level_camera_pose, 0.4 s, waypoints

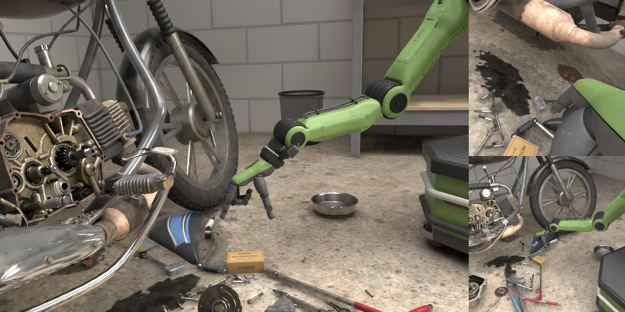R 13 382 992, -5 99 -15, -100 -5 1, 72, tips 15 -12 123, 16 105 124, 6 44 75, -10 40 66. Camera 519, -1 23 97, 100 4 0
R503595498495599485400495501072t500500500i500500500m500500500r500500500

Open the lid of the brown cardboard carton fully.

R503612498495599485400495501072
